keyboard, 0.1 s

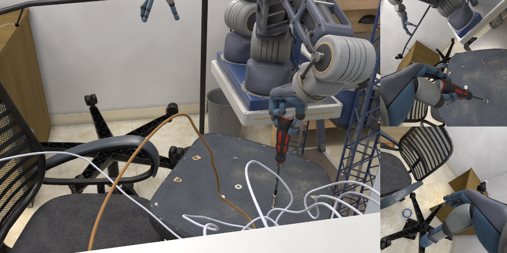R -89 337 1220, 0 100 0, -98 0 -18, 81, tips 13 -10 103, 18 89 104, 3 90 105, -11 90 102. L 196 408 690, -3 100 4, 46 5 -89, 22, tips 13 -20 104, 21 -54 105, 6 -54 105, -8 -36 47. Camera 1289, 0 51 86, 100 -1 0

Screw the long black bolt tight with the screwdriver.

L> a1 s1 x15
